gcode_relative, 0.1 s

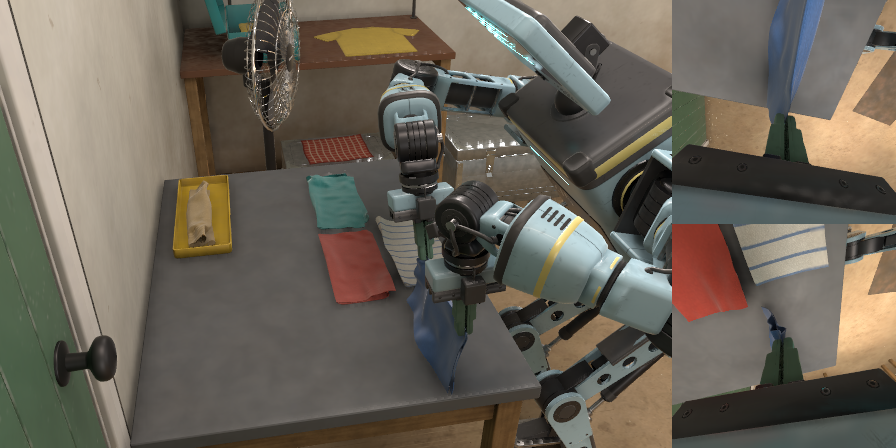R 475 126 880, -7 24 -97, -100 0 7, 2. L 475 335 881, -6 1 -100, -100 0 6, 2. Base. Camera 789 1066 1554, -13 -84 -53, -99 17 -2

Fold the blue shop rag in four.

T1 G91 G1 X-6.7 Y-0.8 Z7.9 A1.3 B1.3 C0.0 S3.9
T2 G91 G1 X-6.8 Y-0.2 Z8.0 A0.1 B0.9 C0.0 S3.6
